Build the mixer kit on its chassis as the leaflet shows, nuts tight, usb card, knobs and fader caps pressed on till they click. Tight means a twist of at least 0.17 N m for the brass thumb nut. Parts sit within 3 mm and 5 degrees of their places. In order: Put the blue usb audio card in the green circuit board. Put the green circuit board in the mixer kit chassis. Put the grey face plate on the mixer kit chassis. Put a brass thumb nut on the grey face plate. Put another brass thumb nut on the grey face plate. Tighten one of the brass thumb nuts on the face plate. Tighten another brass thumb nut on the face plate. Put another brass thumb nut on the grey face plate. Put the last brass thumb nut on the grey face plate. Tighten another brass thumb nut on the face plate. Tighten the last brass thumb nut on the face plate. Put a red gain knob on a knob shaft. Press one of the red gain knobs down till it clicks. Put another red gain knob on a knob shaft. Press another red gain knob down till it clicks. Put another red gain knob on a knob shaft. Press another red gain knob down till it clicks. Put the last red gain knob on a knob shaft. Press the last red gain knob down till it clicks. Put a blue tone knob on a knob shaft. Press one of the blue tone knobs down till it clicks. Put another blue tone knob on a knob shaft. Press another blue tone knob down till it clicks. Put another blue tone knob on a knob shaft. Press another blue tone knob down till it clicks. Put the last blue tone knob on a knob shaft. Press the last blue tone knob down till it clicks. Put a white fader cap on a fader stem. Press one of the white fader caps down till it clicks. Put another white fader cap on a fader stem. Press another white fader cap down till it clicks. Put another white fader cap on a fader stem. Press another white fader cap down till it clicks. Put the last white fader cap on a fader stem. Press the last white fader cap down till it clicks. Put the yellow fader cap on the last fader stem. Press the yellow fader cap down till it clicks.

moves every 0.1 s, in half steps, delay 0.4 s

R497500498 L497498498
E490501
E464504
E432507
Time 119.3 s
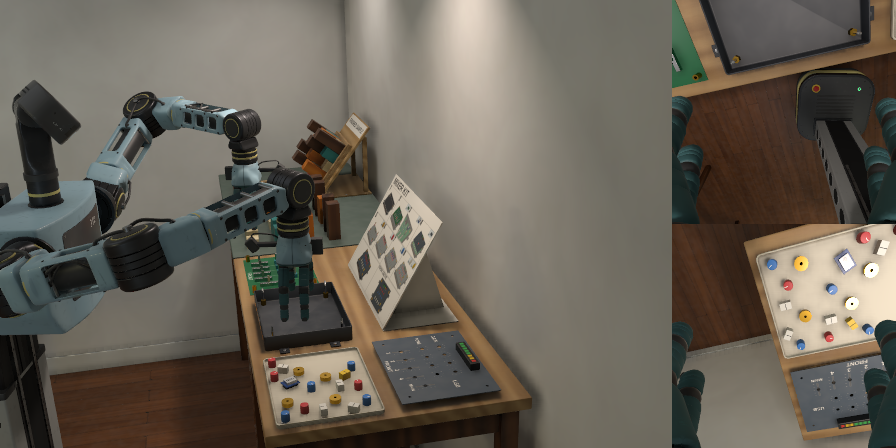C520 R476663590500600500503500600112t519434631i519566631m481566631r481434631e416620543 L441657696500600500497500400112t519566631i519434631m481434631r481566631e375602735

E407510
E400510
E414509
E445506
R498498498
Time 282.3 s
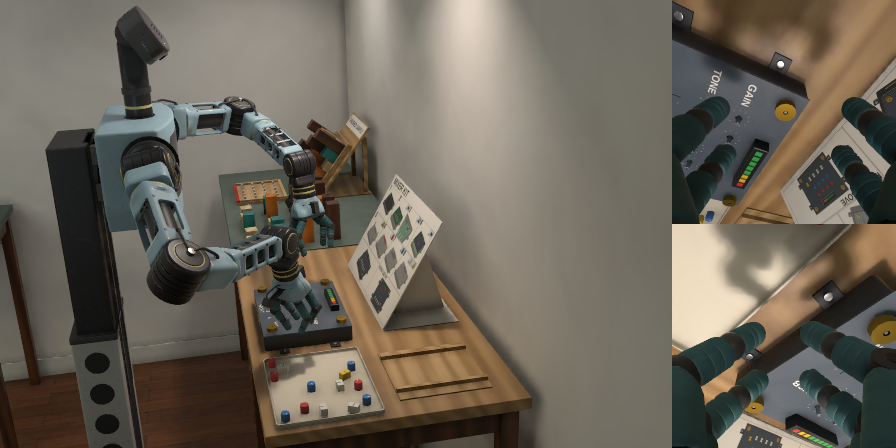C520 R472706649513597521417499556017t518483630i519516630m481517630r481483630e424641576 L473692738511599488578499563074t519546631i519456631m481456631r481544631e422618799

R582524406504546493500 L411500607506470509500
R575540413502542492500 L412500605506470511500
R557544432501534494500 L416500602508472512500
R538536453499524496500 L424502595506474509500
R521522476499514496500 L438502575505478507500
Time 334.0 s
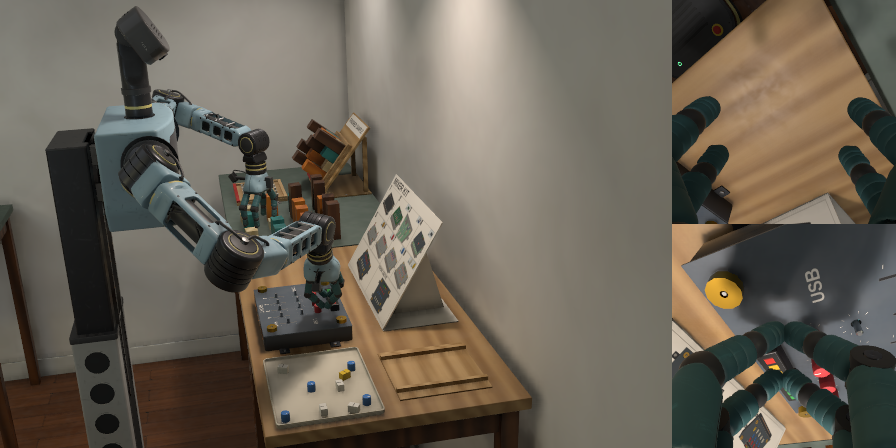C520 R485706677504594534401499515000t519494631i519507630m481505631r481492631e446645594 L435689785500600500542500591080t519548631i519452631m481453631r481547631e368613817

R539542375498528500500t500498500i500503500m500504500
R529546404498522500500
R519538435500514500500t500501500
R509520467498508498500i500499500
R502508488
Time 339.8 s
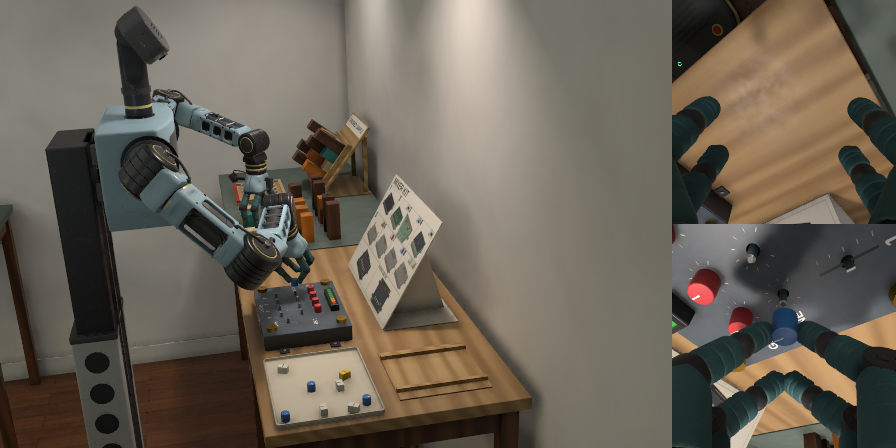C520 R465705717511594533405500532012t519487631i519515631m481506628r481494628e450657623 L435689785500600500542500591080t519548631i519452631m481453631r481547631e368613817

hold
R498502498
R498506498
R499510496500498500500
R499512496
R498510498500498500500
R496508497
R496510497
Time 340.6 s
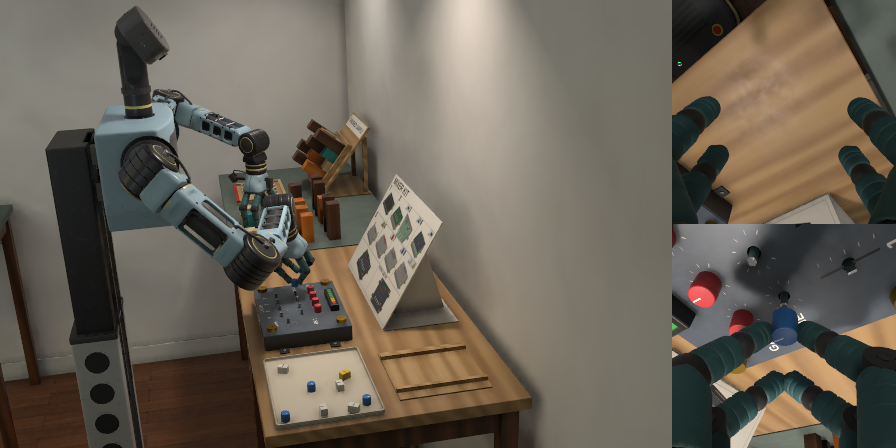C520 R465706716511594533405500532012t519487631i519515631m481506628r481494628e450657622 L435689785500600500542500591080t519548631i519452631m481453631r481547631e368613817

R498512498
R498512498
R498512498
R498510498
R498506498
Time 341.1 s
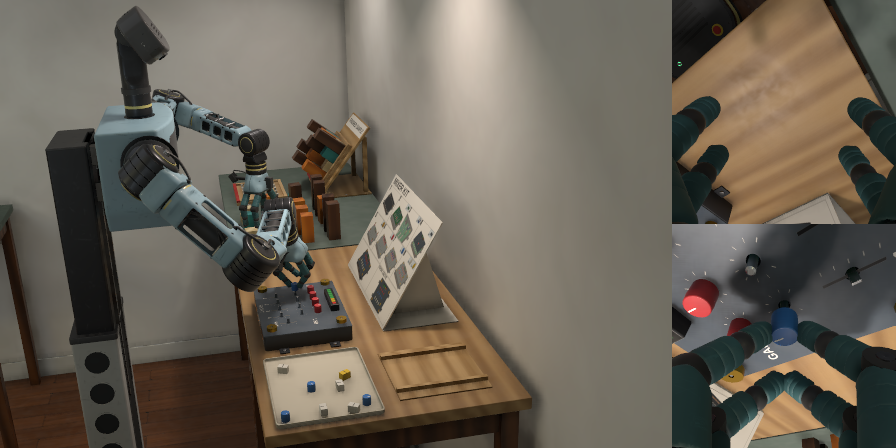C520 R465708716511594533405500531012t519487631i519515631m481506628r481494628e450657622 L435689785500600500542500591080t519548631i519452631m481453631r481547631e368613817

hold
hold
Rt500509496i500485494m500494497r500506497
Rt500504499i500494498m500497499r500502499
R498500498t500499500i500501500m500501500r500499500
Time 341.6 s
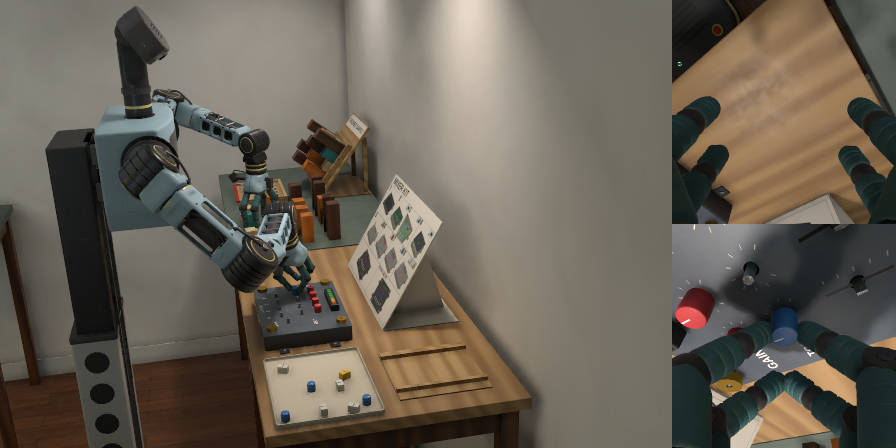C520 R465711716511594533405500531012t519487631i519515631m481506628r481494628e449658622 L435689785500600500542500591080t519548631i519452631m481453631r481547631e368613817

Rt500497500i500503500m500503500r500497500
Rt500495500i500504500m500505500r500496500
Rt500494499i500505499m500508501r500492501
Rt500496500i500503500m500509502r500491502
Rt500499500i500501500m500508502r500492502
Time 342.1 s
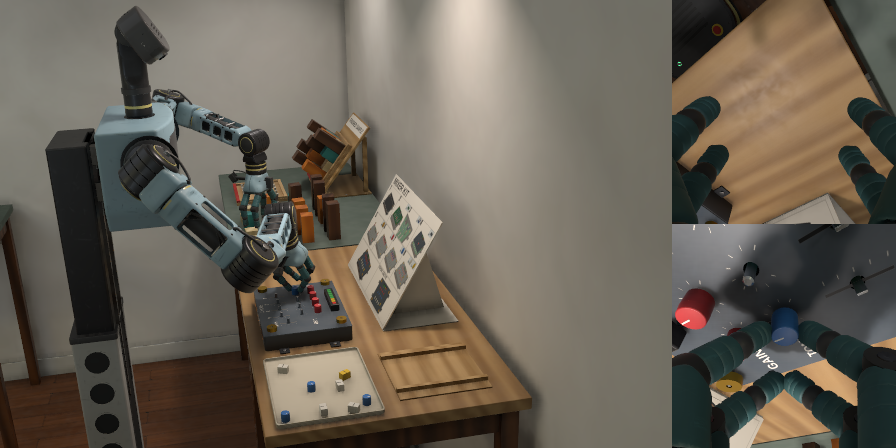C520 R465711716511594533405500531015t519485631i519516632m481507628r481493628e449658622 L435689785500600500542500591080t519548631i519452631m481453631r481547631e368613817

Rr500494502
R498498498m500503501
R498496498m500502501
R498490498
R496482497
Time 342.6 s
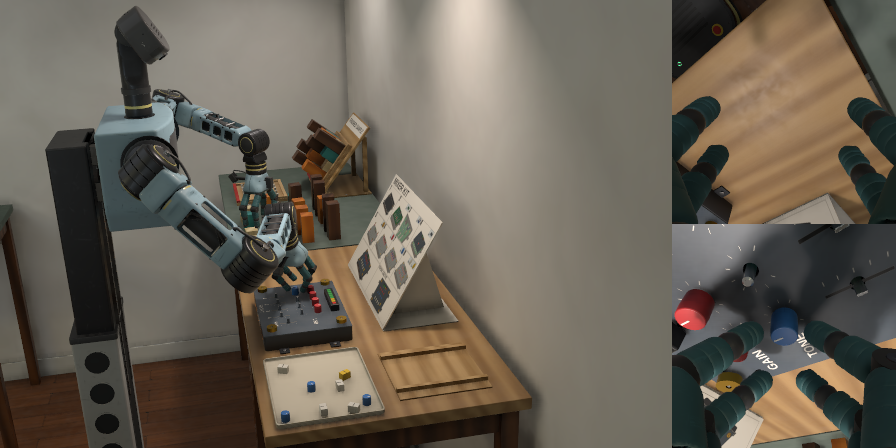C520 R465711716511594533405500531024t519480631i519521631m481517630r481483630e449658622 L435689785500600500542500591080t519548631i519452631m481453631r481547631e368613817

R496478497
R498478498t500503500i500496500m500497500r500503500
R496484499t500505500i500494500m500495500r500505500
R494490499t500505500
R492496500t500505500i500494500m500495500r500505500
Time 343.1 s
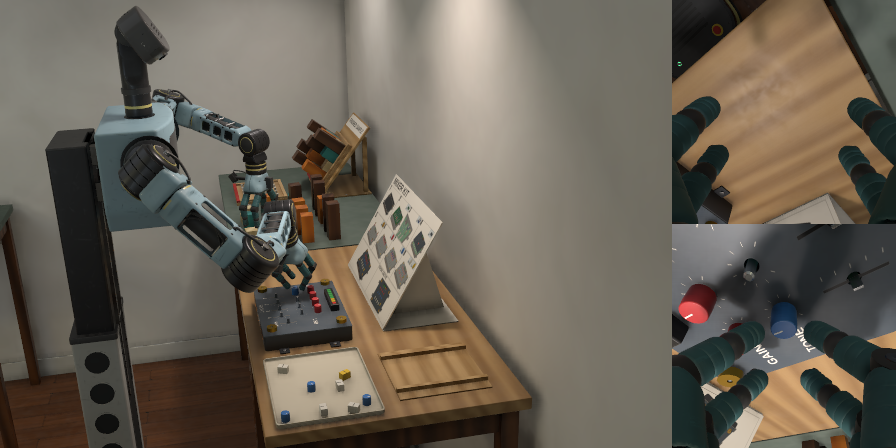C520 R465709716511594533405500531024t519480631i519520631m481519631r481481631e449658622 L435689785500600500542500591080t519548631i519452631m481453631r481547631e368613817

R492498500t500505500i500494500m500495500r500505500
R492500500t500505500i500494500m500495500r500505500e504496501
R492500498t500505500i500494500m500495500r500505500
R496502497t500505500i500494500m500495500r500505500
R498504498t500505500i500495500m500495500r500505500
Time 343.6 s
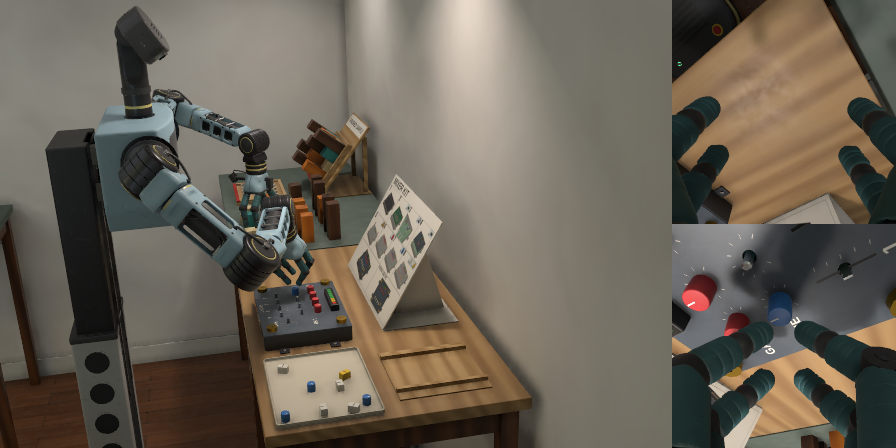C520 R464706716511594533405500531011t519487631i519514631m481514631r481486631e450657622 L435689785500600500542500591080t519548631i519452631m481453631r481547631e368613817

R498508498t500504500m500495500r500505500
R498512498t500503498i500494497m500496498r500504498
R498512498t500505498i500492497m500494498r500506498
R496514497t500507497i500488494m500490495r500510495
R496514497t500510496i500483492m500485493r500515493
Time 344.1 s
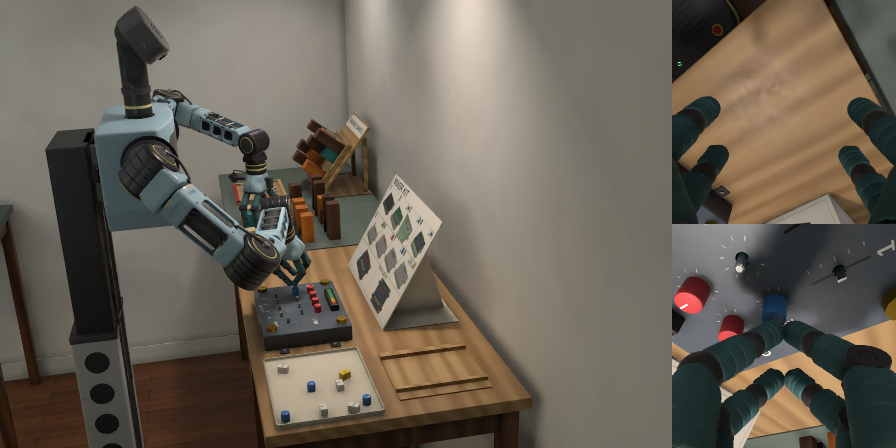C520 R463707717511594533405500531000t519493631i519507632m481507631r481493631e450657622 L435689785500600500542500591080t519548631i519452631m481453631r481547631e368613817

Rt500511495i500481490m500484491r500516491
Rt501510496i500482491m500484492
Rt501509496i500483491m500485492r500515492
Rt501508496r500514492
Ri500484491m500486492
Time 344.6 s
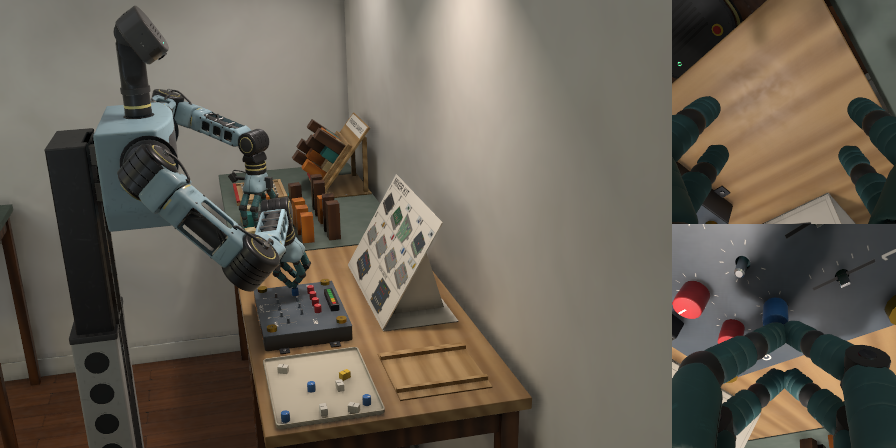C520 R463708716511594533405501531000t518495630i519506632m481506631r481495631e450657622 L435689785500600500542500591080t519548631i519452631m481453631r481547631e369613817

R496502499t500507496r500513492
R496492497i500485491m500487492
R498486487502498502500t500506497i500488493m500489494r500511494
R502482472502496500500t501500500i500498499m500499499r500501499
R506486442502494500500t500499500i500498499m500500499
R511492413500490500500r500501499
R514498389500488500500t500497500i500501499m500502500r500498500
R517500373500486500500t500490501i500510501m500509501r500490501
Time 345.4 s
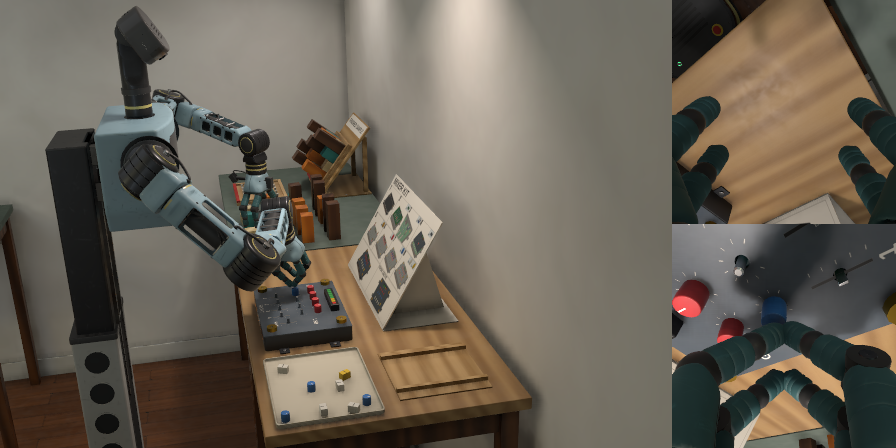C520 R463707716510594533405500530000t518494630i519505631m481505630r481494630e450657622 L435690785500600500542500591080t519548631i519452631m481453631r481547631e368613817

R517500365500484500500t500485501i500517501m500515501r500484501
R517500363500484502500t500487501i500516501m500514501
R517500363498484502500t500493500i500510500m500509500
R517502363498486500500t500498500i500503500m500503500r500497500
R517500363500484500500t500501500
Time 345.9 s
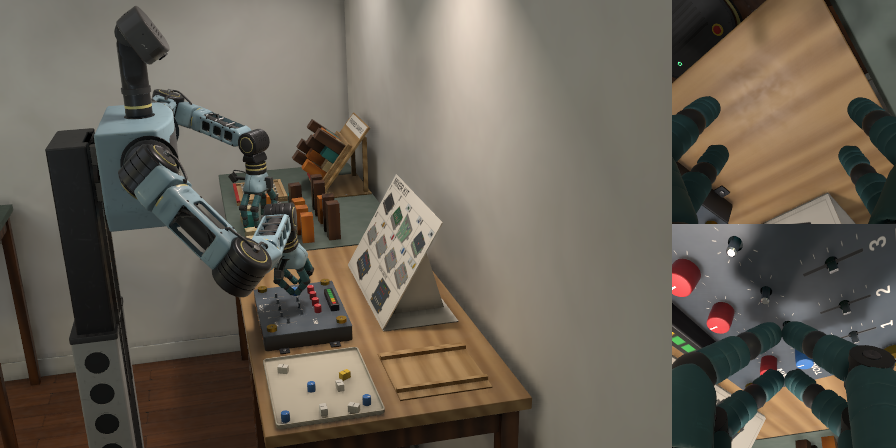C520 R466706697508594534403500523003t518489630i519508631m481509630r481491630e447651603 L435689785500600500542500591080t519548631i519452631m481453631r481547631e368613817

R517500363500484500500r500501500
R519500365500484500500i500499500m500499500
R519500365498486500500t500501500
R519504365498486500500r500501500
R519510365498484500500
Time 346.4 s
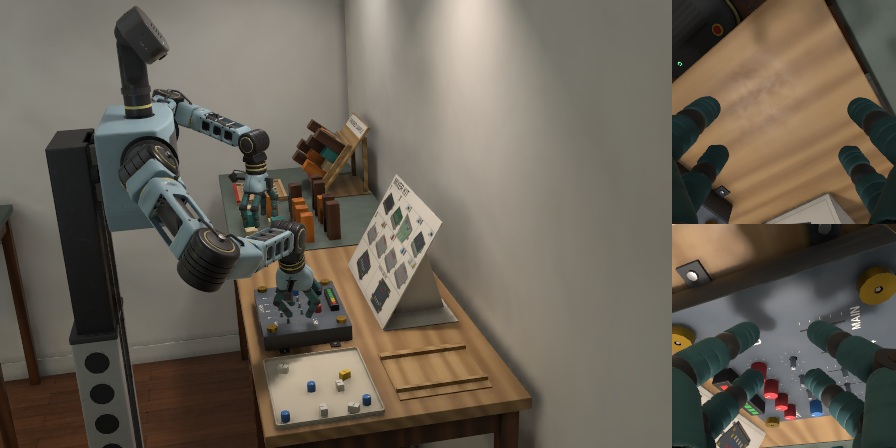C520 R470706666504594535401500511029t518477631i519523632m481522631r481478631e435636580 L435689785500600500542500591080t519548631i519452631m481453631r481547631e368613817

R516526371500484500500t500501500i500499499m500499500r500501500
R516542381500486500500
R511544406498490500500
R507536436498494500500i500499500
R503522466498496500500
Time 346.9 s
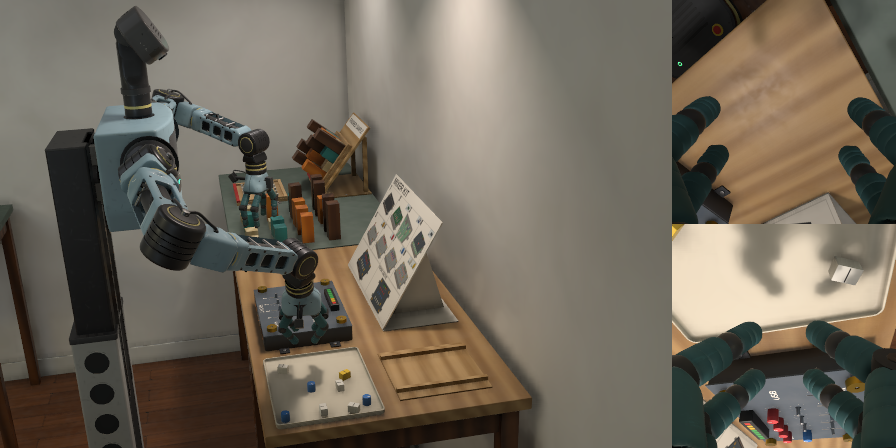C520 R475707635500594535400500499027t518479631i519522632m481521631r481479631e424621569 L435689785500600500542500591080t519548631i519452631m481453631r481547631e368613817

hold
hold
hold
hold
R498500500
